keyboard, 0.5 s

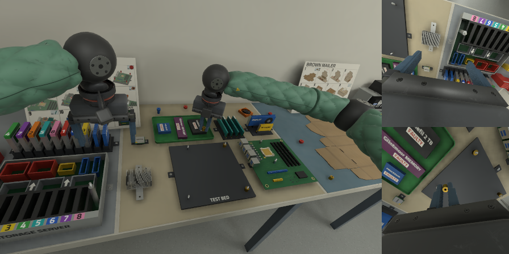R 116 459 559, 0 100 -1, 96 0 -28, 13. L -165 356 346, 1 100 0, -97 1 -24, 110. Base. Camera 1380, 9 64 77, 99 -14 0

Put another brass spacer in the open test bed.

R> a43 f51 s22 x3
